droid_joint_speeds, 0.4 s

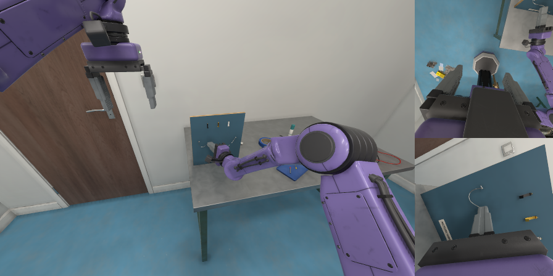R joints 131 7 15 97 -33 57 78, 716 -122 961, 95 32 -5, 10 -13 99, 0. L joints 152 -2 32 37 55 -160 93, 497 121 1264, 0 0 -100, 0 -100 0, 94. Torso joints 637. Camera 139 -14 1375, 83 -13 -54, -16 -99 0

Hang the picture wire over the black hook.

[0.41, -0.21, 0.12, 0.01, 1.17, -0.45, -0.18, 1.00, -0.01, 0.00, 0.00, -0.01, 0.01, -0.01, 0.01, 0.00, 0.000]
